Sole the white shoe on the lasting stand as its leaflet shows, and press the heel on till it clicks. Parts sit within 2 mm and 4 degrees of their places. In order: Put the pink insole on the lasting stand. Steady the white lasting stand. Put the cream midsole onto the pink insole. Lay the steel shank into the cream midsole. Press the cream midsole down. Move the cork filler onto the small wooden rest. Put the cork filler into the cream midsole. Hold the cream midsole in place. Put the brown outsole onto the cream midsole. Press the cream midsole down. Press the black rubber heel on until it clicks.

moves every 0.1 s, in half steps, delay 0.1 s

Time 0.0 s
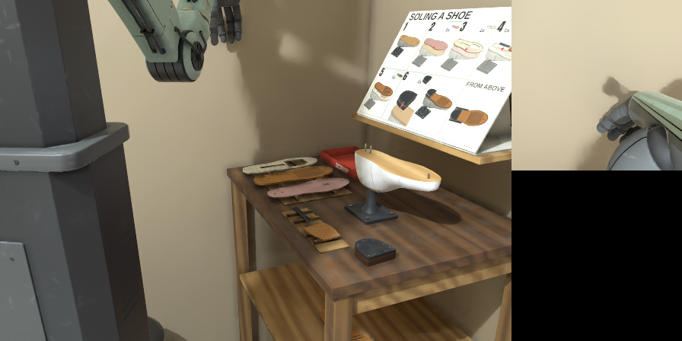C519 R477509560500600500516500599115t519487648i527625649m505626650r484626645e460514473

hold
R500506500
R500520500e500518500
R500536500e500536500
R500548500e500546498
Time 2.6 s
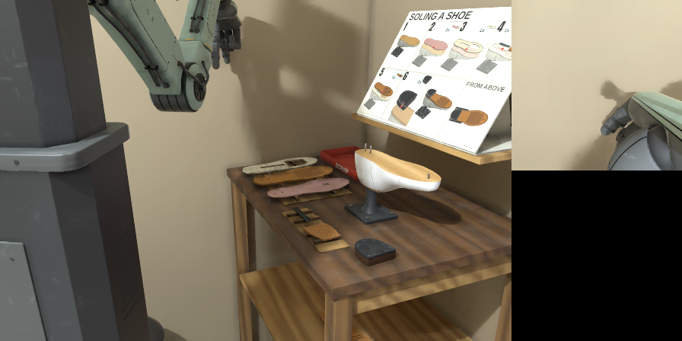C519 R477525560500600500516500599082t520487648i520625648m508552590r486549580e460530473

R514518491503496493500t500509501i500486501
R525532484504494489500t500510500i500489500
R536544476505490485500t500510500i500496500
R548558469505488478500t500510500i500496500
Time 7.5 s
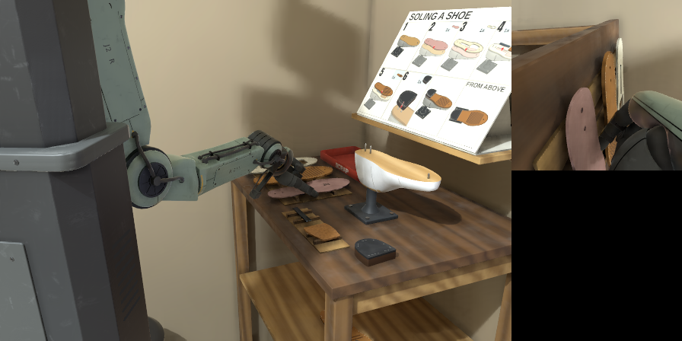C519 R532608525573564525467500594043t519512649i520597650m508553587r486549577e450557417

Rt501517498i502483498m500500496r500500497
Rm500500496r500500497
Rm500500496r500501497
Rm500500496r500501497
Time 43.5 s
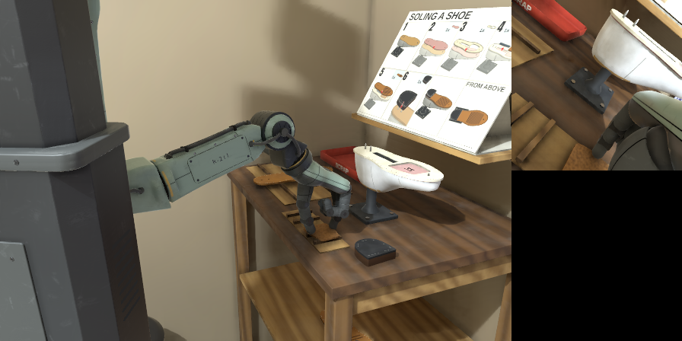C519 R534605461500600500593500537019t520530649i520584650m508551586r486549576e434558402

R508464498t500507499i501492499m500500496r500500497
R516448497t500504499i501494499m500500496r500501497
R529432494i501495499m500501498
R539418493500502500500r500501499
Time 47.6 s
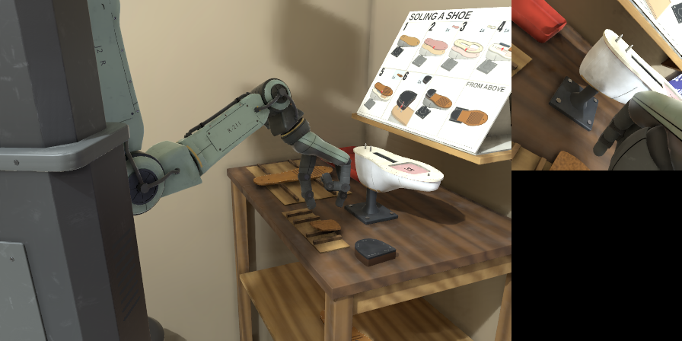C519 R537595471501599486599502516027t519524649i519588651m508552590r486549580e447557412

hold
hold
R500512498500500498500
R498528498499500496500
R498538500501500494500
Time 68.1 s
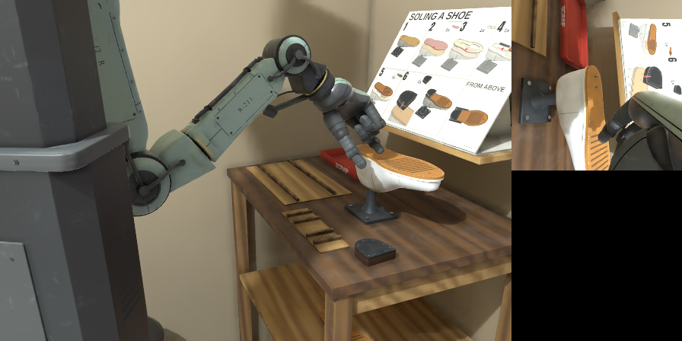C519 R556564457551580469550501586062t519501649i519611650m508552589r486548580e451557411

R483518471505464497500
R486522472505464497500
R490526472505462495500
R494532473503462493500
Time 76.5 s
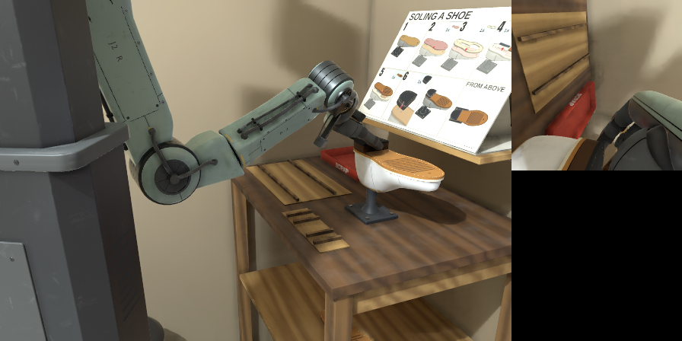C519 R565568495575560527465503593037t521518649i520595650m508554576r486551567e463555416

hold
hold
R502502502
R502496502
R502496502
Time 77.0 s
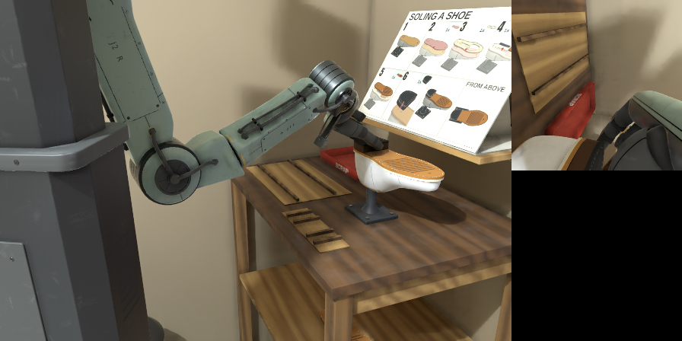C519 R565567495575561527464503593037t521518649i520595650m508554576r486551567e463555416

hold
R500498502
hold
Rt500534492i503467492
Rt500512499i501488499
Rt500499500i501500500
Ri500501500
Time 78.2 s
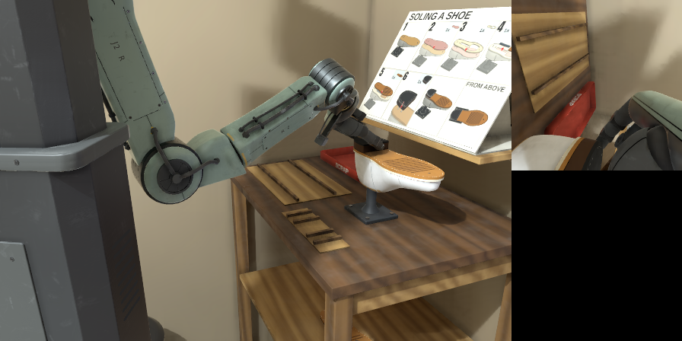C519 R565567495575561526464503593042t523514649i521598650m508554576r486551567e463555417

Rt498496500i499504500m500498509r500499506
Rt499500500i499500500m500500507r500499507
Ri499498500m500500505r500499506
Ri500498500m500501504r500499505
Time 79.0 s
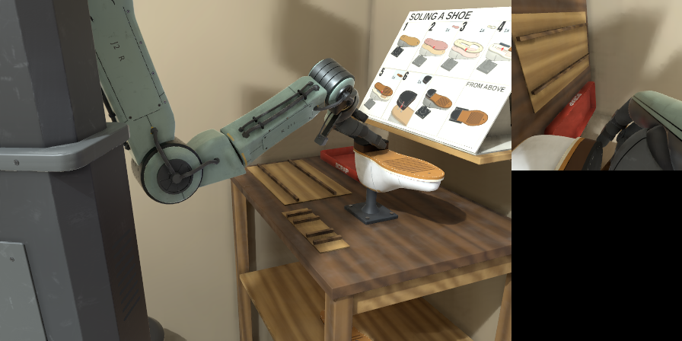C519 R565567495575561526465503593049t520509648i520602650m508553589r486548579e463555417

R493472497
R478458493
R458450487
R434454478
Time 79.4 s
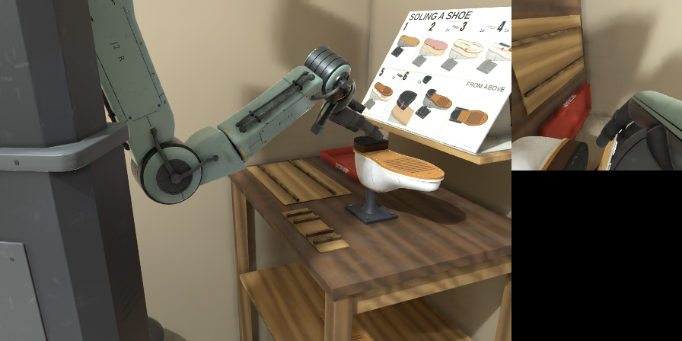C519 R561560494575561526464503593049t520510648i520602650m508553590r486548579e463555417

R416464471
R412474470
R420478473
R440480480
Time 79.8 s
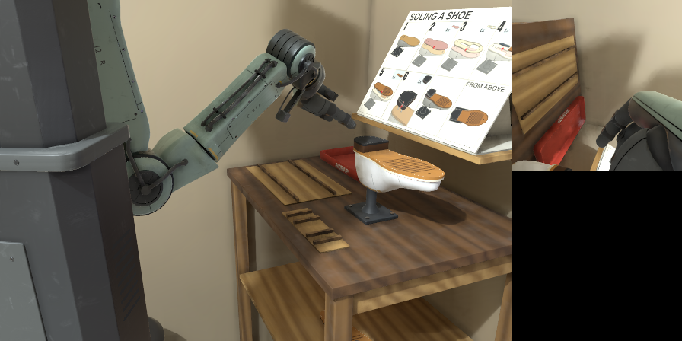C519 R544552488575561526465503593049t520510648i520602650m508553590r486548579e452557411

R462484488500500500500
R482492494
hold
hold
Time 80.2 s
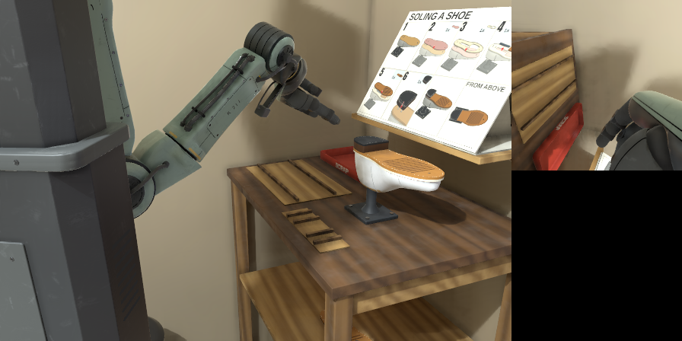C519 R536550485575560526465503593049t520510648i520602650m508553590r486548579e445558408

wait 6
R500498500
hold
hold
hold
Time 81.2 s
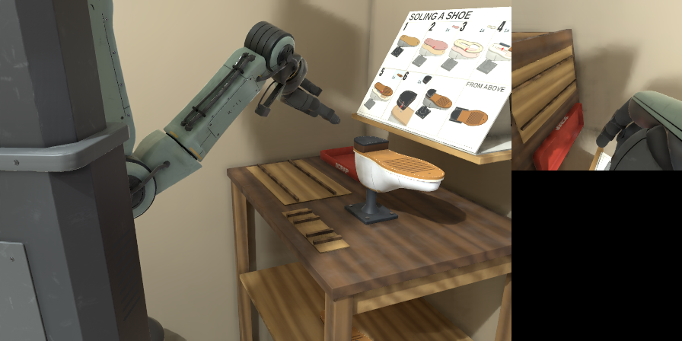C519 R537549486575561526465503593049t520510648i520602650m508553590r486548579e445558408

hold
hold
hold
hold
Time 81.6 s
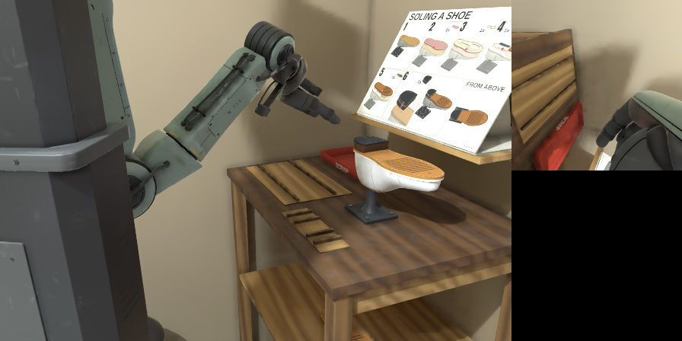C519 R537549486575561526465503593049t520510648i520602650m508553590r486548579e445558408

done
